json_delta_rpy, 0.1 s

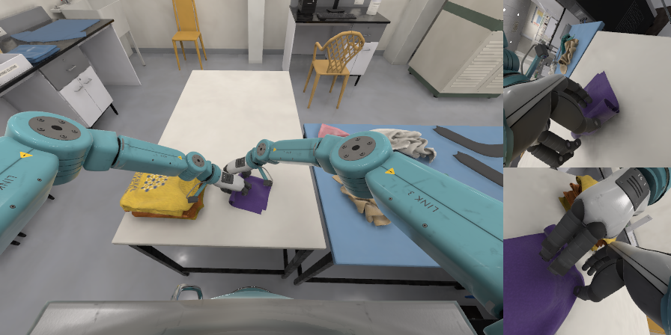R 548 53 841, 29 1 -96, 3 100 2, 36, tips 15 21 124, 21 72 125, 4 72 125. L 474 56 842, 24 -7 -97, 4 100 -6, 36, tips 15 -21 124, 21 -72 125, 4 -72 125. Base. Head 0 52. Camera 116 0 1447, 62 0 -79, 0 -100 0

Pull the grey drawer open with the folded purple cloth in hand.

{"right": {"position": {"x": 0.3, "y": -1.1, "z": 15.1}, "rotation": {"roll": 0.0, "pitch": 0.0, "yaw": -0.3}}, "left": {"position": {"x": -0.6, "y": 1.0, "z": 17.5}}}
